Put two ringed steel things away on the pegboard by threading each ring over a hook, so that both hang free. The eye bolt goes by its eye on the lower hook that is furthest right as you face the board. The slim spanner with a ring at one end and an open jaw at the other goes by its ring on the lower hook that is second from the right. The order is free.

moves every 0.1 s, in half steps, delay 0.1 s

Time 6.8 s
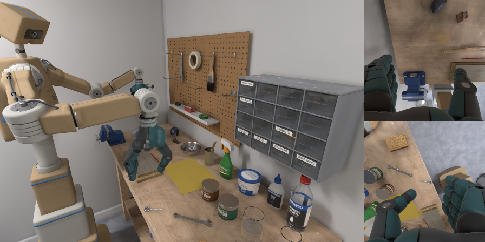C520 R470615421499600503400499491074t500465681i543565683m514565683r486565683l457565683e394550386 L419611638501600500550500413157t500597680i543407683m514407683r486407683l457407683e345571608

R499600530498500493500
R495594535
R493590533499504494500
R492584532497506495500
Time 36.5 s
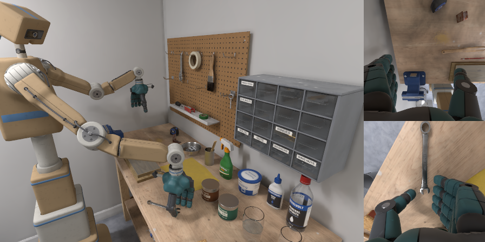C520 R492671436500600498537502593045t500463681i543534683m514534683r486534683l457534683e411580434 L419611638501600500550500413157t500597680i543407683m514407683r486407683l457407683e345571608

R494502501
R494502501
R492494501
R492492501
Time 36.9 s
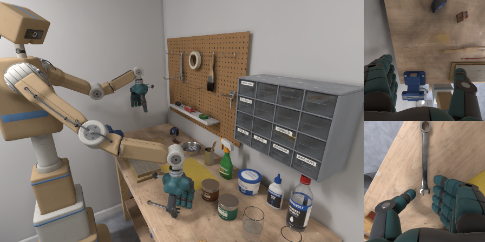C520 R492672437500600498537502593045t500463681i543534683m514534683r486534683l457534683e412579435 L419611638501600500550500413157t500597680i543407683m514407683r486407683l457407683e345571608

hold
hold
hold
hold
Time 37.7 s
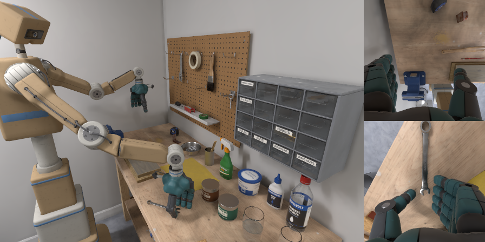C520 R492672436500600498537502593045t500463681i543534683m514534683r486534683l457534683e412580434 L419611638501600500550500413157t500597680i543407683m514407683r486407683l457407683e345571608

hold
R492492501
hold
R490494500
R492494501
hold
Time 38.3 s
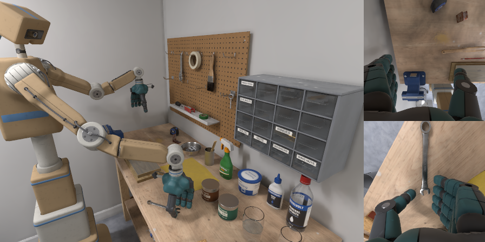C520 R492672436500600498537502593045t500463681i543534683m514534683r486534683l457534683e411580434 L419611638501600500550500413157t500597680i543407683m514407683r486407683l457407683e345571608

hold
Rt500505500i500495500m500495500r500495500l500495500
hold
Rt500505500
Rt500505500i500495500m500495500r500495500l500495500
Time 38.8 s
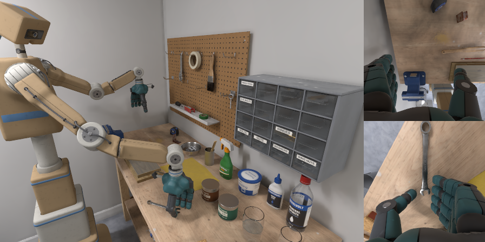C520 R492672437500600498537502593037t500467680i543530683m514530683r486530683l457530683e411580434 L419611638501600500550500413157t500597680i543407683m514407683r486407683l457407683e345571608

Rt500505500i500496500m500496500r500496500l500496500
Rt500505500i500496500m500496500r500496500l500496500
Rt500505500i500496500m500496500r500496500l500496500
Rt500505500i500496500m500496500r500496500l500496500
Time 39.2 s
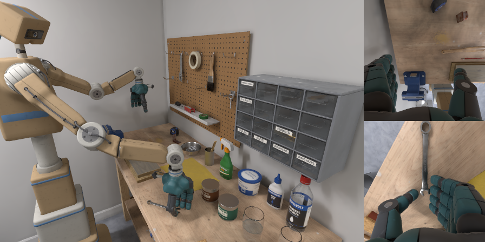C520 R492672437500600498537502593028t500472680i543525683m514525683r486525683l457525683e411580434 L419611638501600500550500413157t500597680i543407683m514407683r486407683l457407683e345571608

Rt500505500i500496500m500496500r500496500l500496500
Rt500505500i500496500m500496500r500496500l500496500
Rt500505500i500496500m500496500r500496500l500496500
Rt500505500i500496500m500496500r500496500l500496500
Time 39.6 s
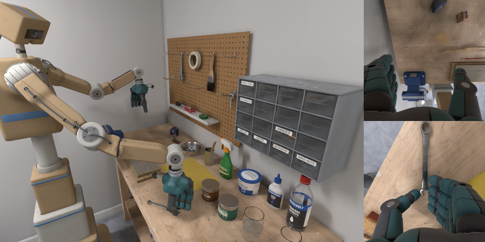C520 R492672437500600498537502593018t500477680i543520683m514520683r486520683l457520683e411580434 L419611638501600500550500413157t500597680i543407683m514407683r486407683l457407683e345571608

Rt500505500i500496500m500496500r500496500l500496500
Rt500505500i500496500m500496500r500496500l500496500
Rt500505500i500496500m500496500r500496500l500496500
Rt500505500i500496500m500496500r500496500l500496500
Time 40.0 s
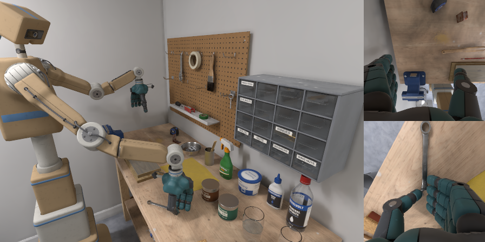C520 R492672437500600498537502593008t500482680i543515683m514515683r486515683l457515683e411580434 L419611638501600500550500413157t500597680i543407683m514407683r486407683l457407683e345571608

Rt500505500i500496500m500496500r500496500l500496500
Rt500505500i500496500m500496500r500496500l500496500
Rt500505500i500495500m500501500r500495500l500495500
Rt500505500i500495500m500501500r500495500l500495500
Rt500501500i500498500m500499500r500498500l500498500
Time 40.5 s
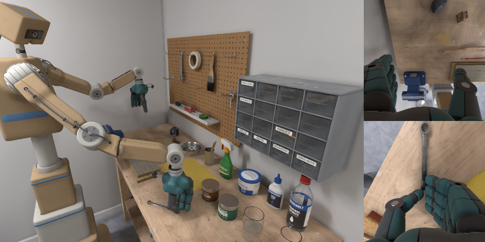C520 R492671437500600498537502593001t500486681i543513684m514513684r486513684l457513684e411580434 L419611638501600500550500413157t500597680i543407683m514407683r486407683l457407683e345571608

Rt500507497i500497499m500497499r500497499l500497499
Rt500514493i500494497m500494497r500494497l500494497
Rt500519490i500491496m500491496r500491496l500491496
hold
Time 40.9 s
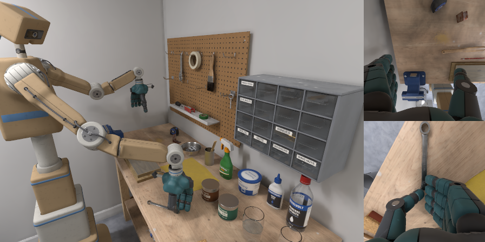C520 R492671437500600498537502593001t500486680i543513684m514513684r486513684l457513684e411580434 L419611638501600500550500413157t500597680i543407683m514407683r486407683l457407683e345571608

hold
R493486499
R493472499
R493454499
R492448501
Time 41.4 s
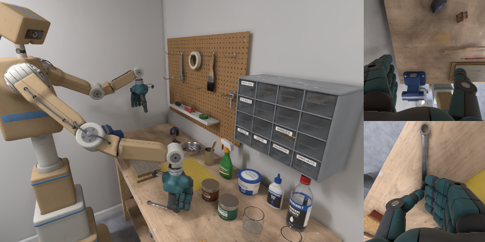C520 R492668436500600498537502593001t500486680i543513684m514513684r486513684l457513684e409581430 L420611638501600500549500413157t500597680i543407683m514407683r486407683l457407683e345571608

R492464501
hold
R496494502
hold
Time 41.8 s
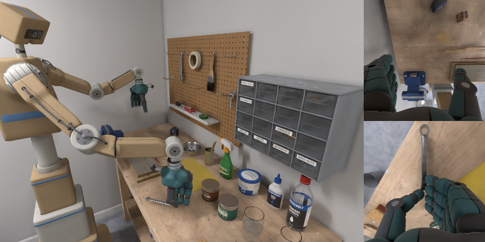C520 R491663436501600498537502593001t500486680i543513684m514513684r486513684l457513684e409580428 L419611638501600500550500413157t500597680i543407683m514407683r486407683l457407683e345571608

hold
hold
hold
R494494498
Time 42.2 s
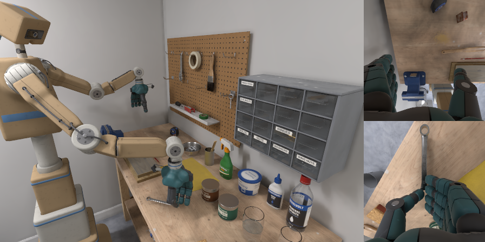C520 R491663436501600498537502593001t500486680i543513684m514513684r486513684l457513684e409580428 L419611638501600500550500413157t500597680i543407683m514407683r486407683l457407683e345571608

R496496499
hold
hold
hold
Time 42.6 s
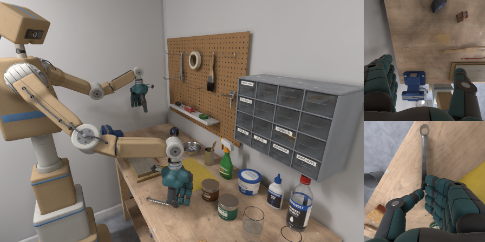C520 R492663436500600498537502593001t500486680i543513684m514513684r486513684l457513684e409580428 L419611638501600500550500413157t500597680i543407683m514407683r486407683l457407683e345571608

R493484512498486499500
R491472524497470497500
R491456539493452496500
R491446552489440494500
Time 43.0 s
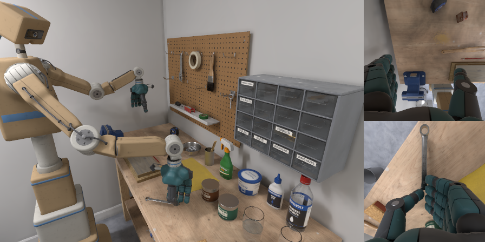C520 R491660439502600496523503597001t500486680i543513684m514513684r486513684l457513684e407582427 L419611638501600500550500413157t500597680i543407683m514407683r486407683l457407683e345571608

R493440562488432493500
R493440562488430493500
R498440563486430491500
R498442563488432490500
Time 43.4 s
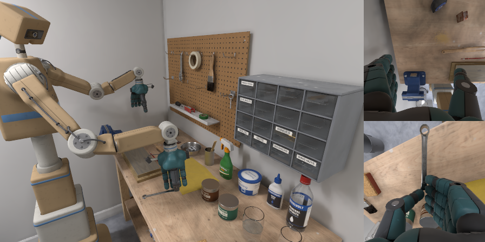C520 R491648452512599491473512595001t500486680i543513684m514513684r486513684l457513684e404586429 L419611638500600500550500413157t500597680i543407683m514407683r486407683l457407683e345571608

R496444564488432490500
R496444561486432489500
R498444563487434487500
R496444564489434485500
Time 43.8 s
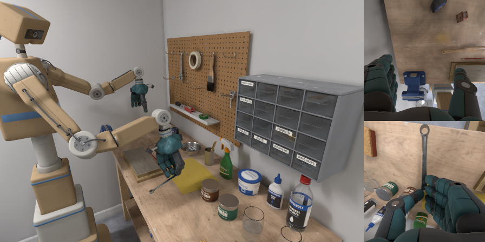C520 R491635468527596491428526564001t500486680i543513684m514513684r486513684l457513684e402589432 L419611638501600500550500413157t500597680i543407683m514407683r486407683l457407683e345571608

R496446564487432484500
R496446564487432484500
R499444564486434483500
R498444566486434483500
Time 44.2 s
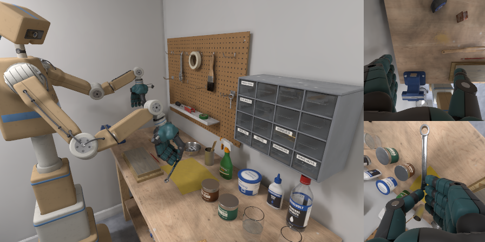C520 R491625480539592498411539524001t500486680i543513684m514513684r486513684l457513684e401592436 L419611638501600500550500413157t500597680i543407683m514407683r486407683l457407683e345571608

R498446566486434483500
R496446564484434482500
R495446566482434480500
R497446567481436479500
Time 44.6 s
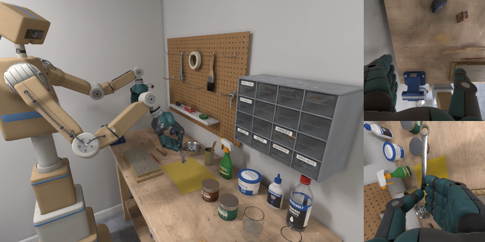C520 R492614494549587510417550475001t500486680i543513684m514513684r486513684l457513684e401593440 L419611638501600500550500413157t500597680i543407683m514407683r486407683l457407683e345571608

R497446567479436478500
R495446569481438476500
R497446570479438475500
R495446571478438474500
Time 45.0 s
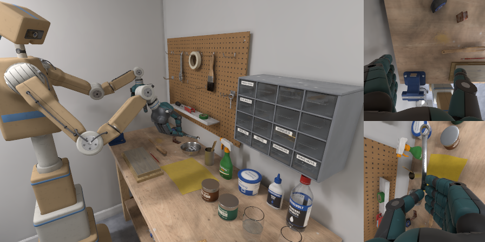C520 R492603509555580522448554434001t500486680i543513684m514513684r486513684l457513684e402593447 L419611638501600500550500413157t500597680i543407683m514407683r486407683l457407683e345571608

R495446571476440472500
R497446573476440472500
R497446573475440471500
R499448574473442470500
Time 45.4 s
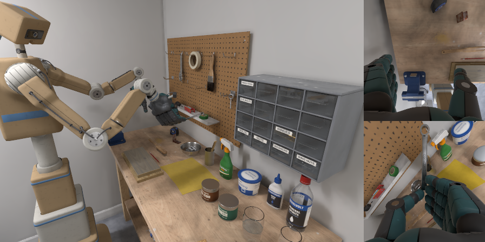C520 R492593525557574534495545411001t500486680i543513684m514513684r486513684l457513684e405591456 L419611638501600500550500413157t500597680i543407683m514407683r486407683l457407683e345571608

R500448575473442470500
R502446577473442470500
R503446578473442470500
R506450575473444473500
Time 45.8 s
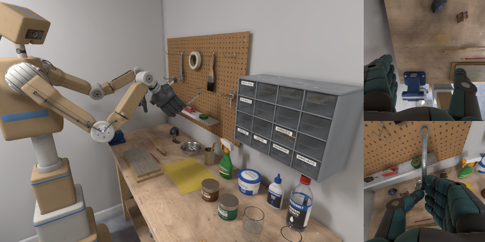C520 R493582542556570544542522412001t500486680i543513684m514513684r486513684l457513684e409586468 L419611638501600500550500413157t500597680i543407683m514407683r486407683l457407683e345571608

R504458561479456478500
R504468542486468483500
R502480523490480490500
R500488510494490495500
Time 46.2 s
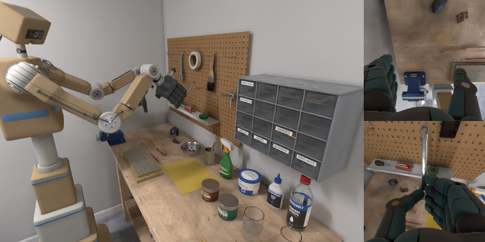C520 R494575554551570550569502427001t500486680i543513684m514513684r486513684l457513684e413579475 L419611638501600500550500413157t500597680i543407683m514407683r486407683l457407683e345571608

R497494503
R497496500501500498500
hold
R497496497
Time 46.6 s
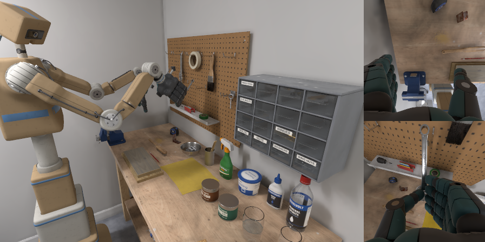C520 R495574555551570550571499429001t500486680i543513684m514513684r486513684l457513684e413579476 L419611638501600500550500413157t500597680i543407683m514407683r486407683l457407683e345571608

hold
hold
R498496496
R498498496
hold
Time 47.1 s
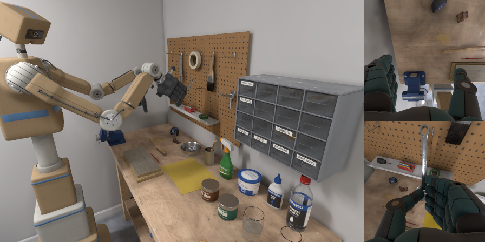C520 R495574555551570550571499429001t500486680i543513684m514513684r486513684l457513684e413579476 L419611638501600500550500413157t500597680i543407683m514407683r486407683l457407683e345571608

hold
hold
R503508503503500500500
R511520506504500498500
R512524507
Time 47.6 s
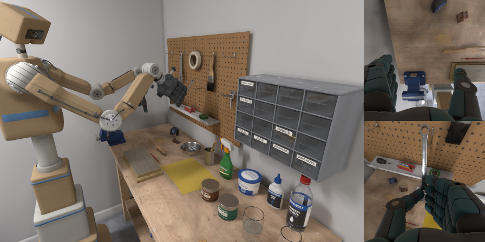C520 R496576556551569551571500429001t500486680i543513684m514513684r486513684l457513684e412580475 L419611638501600500550500413157t500597680i543407683m514407683r486407683l457407683e345571608

R509518505504502498500
R506512502
R502506501
R498500499
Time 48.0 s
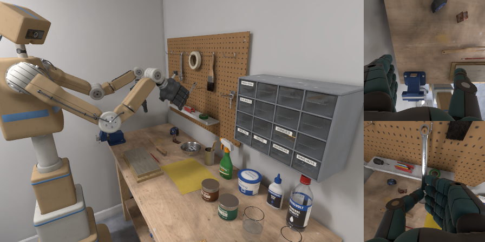C520 R498581557552568552570501429001t500486680i543513684m514513684r486513684l457513684e411581476 L419611638501600500550500413157t500597680i543407683m514407683r486407683l457407683e345571608

hold
hold
hold
R498500499
R500504500501502498500
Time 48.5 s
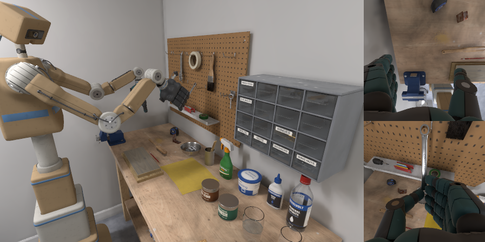C520 R498581557552568552570501429001t500486680i543513684m514513684r486513684l457513684e411581476 L419611638501600500550500413157t500597680i543407683m514407683r486407683l457407683e345571608

R502510504
R502512504504500498500
R503512503
R506514502503500497500
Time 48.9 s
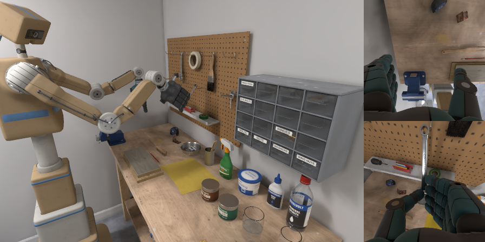C520 R499584558553567553570502428001t500486680i543513684m514513684r486513684l457513684e410583475 L419611638501600500550500413157t500597680i543407683m514407683r486407683l457407683e345571608

R508518506506500492500
R508522509512500489500
R510522510513500487500
R511520512514500486500
